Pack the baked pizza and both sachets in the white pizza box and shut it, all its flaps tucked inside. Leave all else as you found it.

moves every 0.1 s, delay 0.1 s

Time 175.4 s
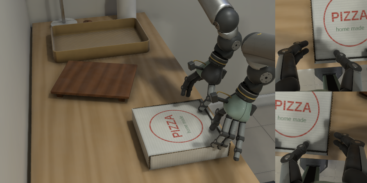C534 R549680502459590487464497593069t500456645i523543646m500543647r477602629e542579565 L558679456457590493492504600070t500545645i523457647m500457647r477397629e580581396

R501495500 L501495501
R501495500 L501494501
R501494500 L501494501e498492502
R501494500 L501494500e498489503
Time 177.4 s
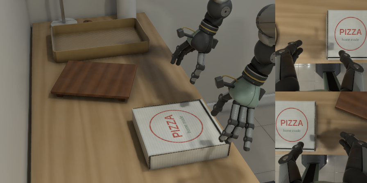C534 R540655516460591489471499596104t500439645i523561647m500561647r477602629e546558582 L556655440459591492484501599105t500562646i523439647m500439647r477397629e591556383

R484476522500505498500 L496475472501495498500
R488482516500504499500 L497482481501497499500
R494490509 L498491490
R498497503 L500497497500499500500
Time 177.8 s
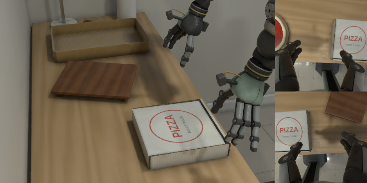C534 R533646525462592491478500598109t500436645i523563647m500563647r477602629e554552598 L554645429462592492478499598109t500564645i523437646m500437647r477397629e605551372

hold
hold
hold
hold
hold
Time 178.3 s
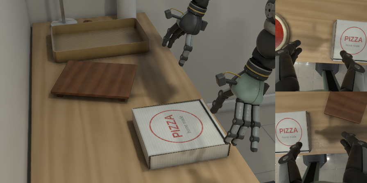C534 R533646525462592491478500597110t500435645i523563647m500563647r477602629e554552599 L554645428462592492478500598109t500564645i523437646m500437647r477397629e606551372

hold
hold
hold
hold
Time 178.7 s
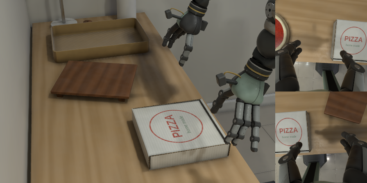C534 R533646525462592491478500597110t500435645i523563647m500563647r477602629e554552598 L554645428462592492478500598109t500564645i523437646m500437647r477397629e606551372

hold
hold
hold
hold
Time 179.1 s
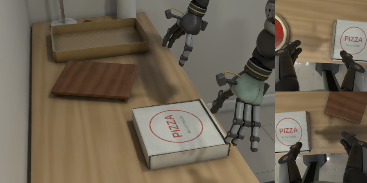C534 R533646525462592491478500597110t500435645i523563647m500563647r477602629e554552598 L554645428462592492478500598109t500564645i523437646m500437647r477397629e606551372

done
